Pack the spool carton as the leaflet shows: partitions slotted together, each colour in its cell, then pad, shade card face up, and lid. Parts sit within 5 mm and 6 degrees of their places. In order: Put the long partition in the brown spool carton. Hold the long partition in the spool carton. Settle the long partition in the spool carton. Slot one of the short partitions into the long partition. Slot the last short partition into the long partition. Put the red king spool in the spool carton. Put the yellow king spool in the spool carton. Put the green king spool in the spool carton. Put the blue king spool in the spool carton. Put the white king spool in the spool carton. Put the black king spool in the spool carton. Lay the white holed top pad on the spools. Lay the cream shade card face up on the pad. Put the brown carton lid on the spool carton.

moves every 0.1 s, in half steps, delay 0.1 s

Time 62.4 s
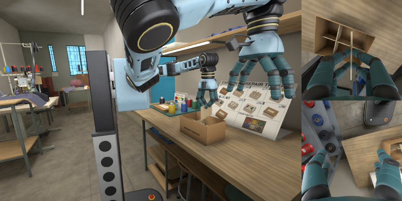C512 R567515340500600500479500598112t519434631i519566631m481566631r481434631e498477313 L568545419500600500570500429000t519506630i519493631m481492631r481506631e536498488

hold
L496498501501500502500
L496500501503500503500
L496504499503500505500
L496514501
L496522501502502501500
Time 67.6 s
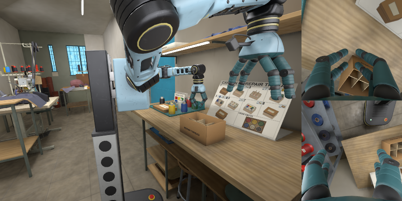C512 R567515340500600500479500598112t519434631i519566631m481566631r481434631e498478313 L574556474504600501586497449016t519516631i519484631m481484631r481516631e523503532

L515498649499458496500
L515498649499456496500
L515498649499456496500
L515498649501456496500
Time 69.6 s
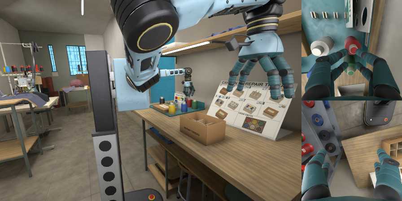C512 R567515340500600500479500598112t519434631i519566631m481566631r481434631e497478313 L586558571511599505590488542016t519516631i519484631m481484631r481516631e506505549

hold
hold
hold
hold
hold
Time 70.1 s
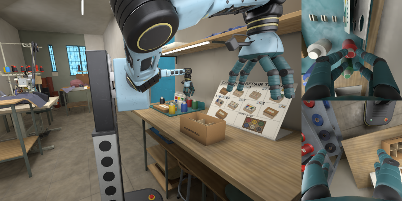C512 R567515340500600500479500598112t519434631i519566631m481566631r481434631e497478313 L587558574511599506589487545016t519516631i519484631m481484631r481516631e507505548

hold
hold
L498498499
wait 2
L498506499
L498514499
L498526499
L498534499
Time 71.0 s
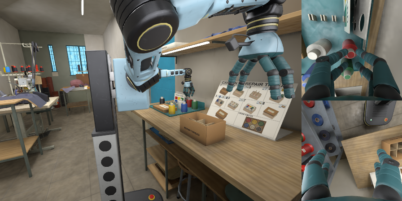C512 R567515340500600500479500598112t519434631i519566631m481566631r481434631e498478313 L587560574511599506589487545016t519516631i519484631m481484631r481516631e507506548

L498534499498500501500
L498526501
L498516501
hold
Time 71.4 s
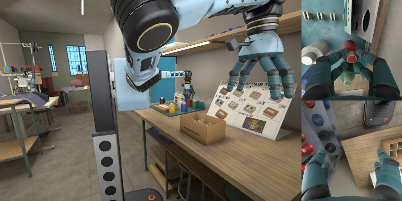C512 R567515340500600500479500598112t519434631i519566631m481566631r481434631e498478313 L587565574511599505589488545016t519516631i519484631m481484631r481516631e508508547

hold
Lt500495500i500504500m500505500r500496500
hold
Lt500495500i500504500m500505500r500495500
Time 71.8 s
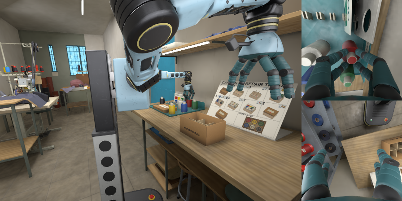C512 R567515340500600500479500598112t519434631i519566631m481566631r481434631e497478313 L587565574511599505589488545011t519513631i519486631m481487631r481514631e508508547

Lt500494500i500504500m500505500r500495500
Lt500495500i500504500m500505500r500495500
Lt500494500i500504500m500505500r500495500
Li500504500m500505500r500495500
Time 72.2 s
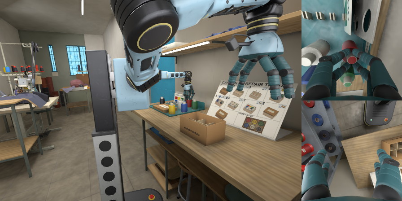C512 R567515340500600500479500598112t519434631i519566631m481566631r481434631e497478313 L587565574511599505589488545002t519508631i519490631m481491631r481509631e508508547

Li500504500m500504500r500496500
Li500503500m500501500r500498500
L498498499t500490496i500512495m500513494r500487494
Lt500485493i500520490m500520489r500480489
Lt500486492i500520489m500521488r500480488
